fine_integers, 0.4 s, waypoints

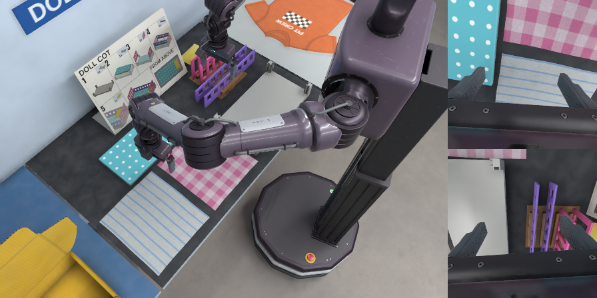R 505 -69 225, 0 0 -100, 99 -15 0, 110. L 561 300 125, 0 0 -100, -99 15 0, 110. Base. Camera 122 755 1203, 20 -47 -86, -91 -40 0
50524,-6949,22511,-23796,-20437,29,11000,56123,30000,12500,-20507,23784,10,11000,0,0,0

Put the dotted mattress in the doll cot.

50629,-6889,22458,-23785,-20427,47,11000,56222,30042,12421,-20503,23785,30,11000,7821,8219,-601
